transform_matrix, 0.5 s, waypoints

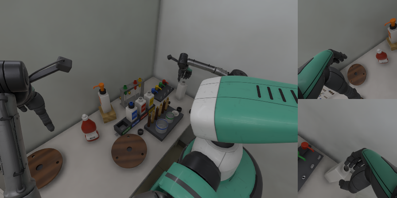R 457 -473 219, 1 1 -100, 7 -100 -1, 43, tips 15 18 124, 21 76 126, 4 76 125, -13 76 122, -28 78 110. L 481 352 472, 0 -1 -100, -100 0 0, 96, tips 15 12 123, 21 -106 124, 4 -106 125, -13 -107 122, -28 -104 102. Base. Camera 97 348 800, 45 -57 -69, -74 -67 7
right matrix: 0.998 0.067 0.008 0.457 0.067 -0.998 0.007 -0.473 0.009 -0.007 -1.000 0.219; gripper: 0.043; thumb: 0.015 0.018 0.124; index: 0.021 0.076 0.126; middle: 0.004 0.076 0.125; ring: -0.013 0.076 0.122; little: -0.028 0.078 0.110
left matrix: -0.001 -1.000 -0.001 0.481 -1.000 0.001 -0.008 0.352 0.008 0.001 -1.000 0.472; gripper: 0.096; thumb: 0.015 0.012 0.123; index: 0.021 -0.106 0.124; middle: 0.004 -0.106 0.125; ring: -0.013 -0.107 0.122; little: -0.028 -0.104 0.102
base: 0.000 0.000 0.000

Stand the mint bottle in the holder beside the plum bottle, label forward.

right matrix: 0.965 -0.261 0.003 0.446 -0.261 -0.965 0.003 -0.508 0.002 -0.004 -1.000 0.201; index: 0.021 0.075 0.126; little: -0.028 0.079 0.110
